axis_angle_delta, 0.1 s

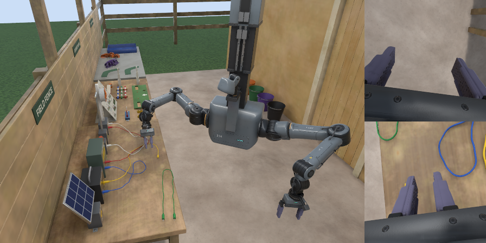R 222 -526 100, 48 35 -80, 58 -81 -1, 28. L 395 401 24, 14 -6 -99, 37 -92 11, 94. Base. Camera 1463 249 1127, -80 -34 -50, -39 92 0

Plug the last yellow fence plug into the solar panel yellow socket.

right position: -3.8 0.8 -1.5; rotation: -0.04 -0.02 1.00 6.7
left position: 0.0 0.0 0.0
